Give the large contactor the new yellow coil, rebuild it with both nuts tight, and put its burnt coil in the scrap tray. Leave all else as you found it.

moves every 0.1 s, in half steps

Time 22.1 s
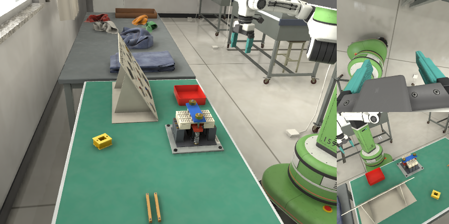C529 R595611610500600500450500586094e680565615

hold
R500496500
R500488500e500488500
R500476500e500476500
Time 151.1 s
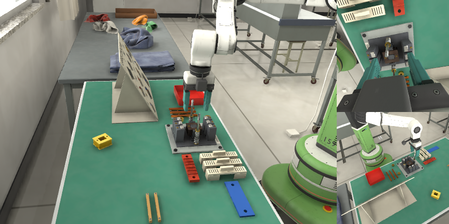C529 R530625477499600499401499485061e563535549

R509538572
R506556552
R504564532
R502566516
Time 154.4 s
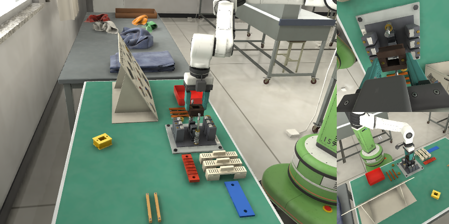C529 R531629489500600500401500485054e566538559

R500436525e509458529
R501440539
R503460565
R502480584e531472562
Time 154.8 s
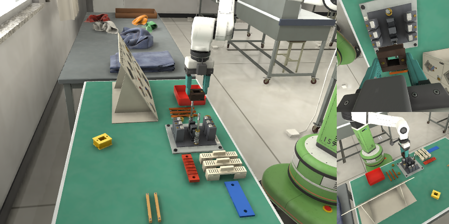C529 R531619499500600500401500485054e570530568

R501508597
R501526600
R502536602
R502538604e543514560
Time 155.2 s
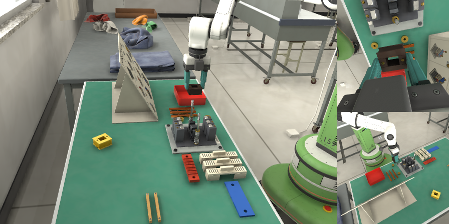C529 R532625520500600500401500485054e578530582

R502538604e542508554
R500536605e543512549
R500536605e542514546
R502538604e541516542
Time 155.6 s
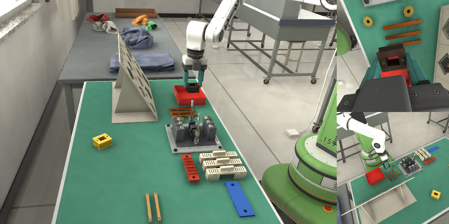C529 R532633543500600500401500485054e587533592

R502536604e540516538
R504536602e537516532
R502534596e531514526
R502532586e527514520
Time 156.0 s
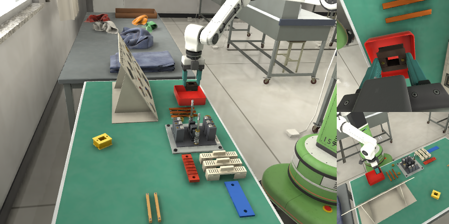C529 R533641564500600500401500485054e595536600

R501524565
R501514545
R501506522
hold
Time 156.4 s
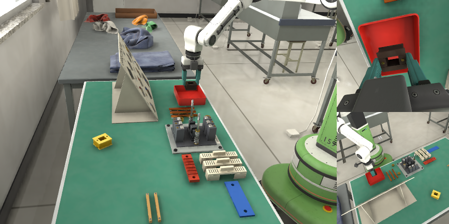C529 R533644572500600500401500485054e599538602

hold
hold
R500520500
R500542500
R500554498
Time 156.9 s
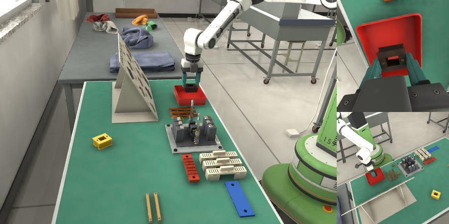C529 R533649572500600500401500485054e598542601

R498548500
R500536500
R500522500500500500514
R500508500500500500507
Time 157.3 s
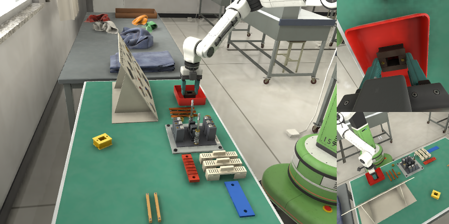C529 R533657572500600500401500485054e597548599

hold
hold
hold
hold
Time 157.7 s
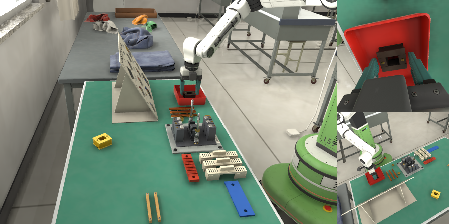C529 R533657572500600500401500485061e597548599

hold
hold
R500476500e497478505
R499452496e498460509
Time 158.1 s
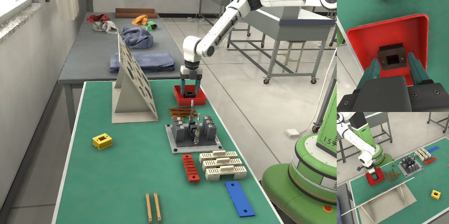C529 R533654572500600500401500485061e597547599

R495436489500498500500
R492430477500496500500
R486432458500492500500
R480434441500488500500
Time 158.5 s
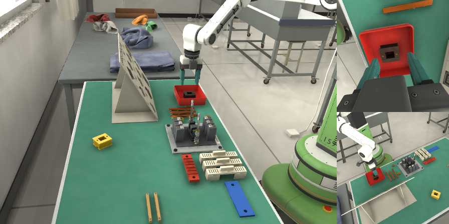C529 R530640565500600500402500480061e596537600

R474440426500484500500
R470446417500484500500e454468462
R469450413500484500500
R466450411500484500500
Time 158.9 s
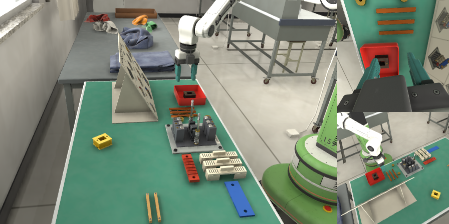C529 R524628548500600500405500469061e588530593

R469450413500482498500
R469448413500482498500e456474447
R469448413500484500500
R467448413500484500500
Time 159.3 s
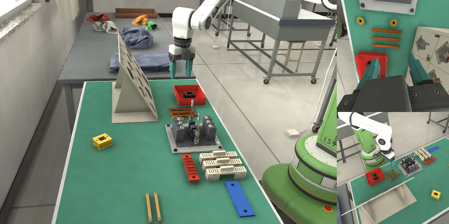C529 R517617529500600500410500457061e579526582

R467450413500482500500
R469450413500482500500e464480437
R469448413500484500500e465480432
R468448411500484500500e469486431
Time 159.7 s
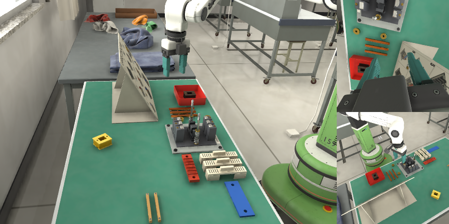C529 R510607511501600500416501446061e571522568

R468450411498482500500e471488429
R469450415500484500500e474488426
R471452421500484502500e476488426
R474458428500486500500e484488432
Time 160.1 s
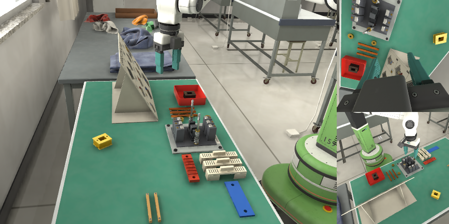C529 R503597493500600500423500436061e565520553

R481466447500490500500e487496447
R487478464500494500500e494498465
R494490483
hold
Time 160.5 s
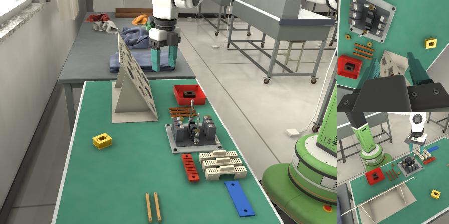C529 R501593486500600500426500433061e563519544

R500500500
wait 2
B503499500
B507498500
B512497500
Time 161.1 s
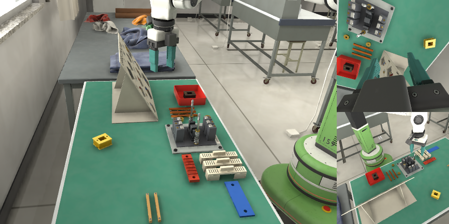C529 R499593486500600500426500433061e561519544

B517495500
B521494500
B525493500
B529492500
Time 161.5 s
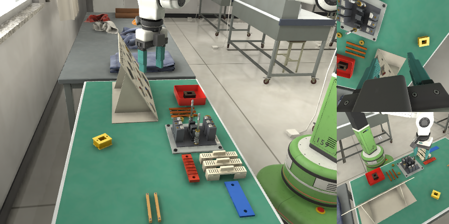C529 R489593483500600500426500433061e552519541

B531491500
B533491500
B535491500
B536490500
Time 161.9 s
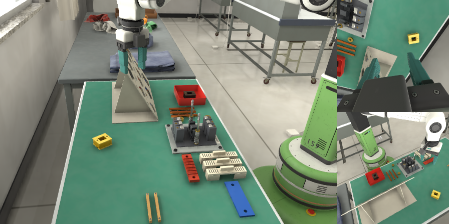C529 R474593479500600500426500433061e538519537

B536490500
B534490500
B532491500
B530492500
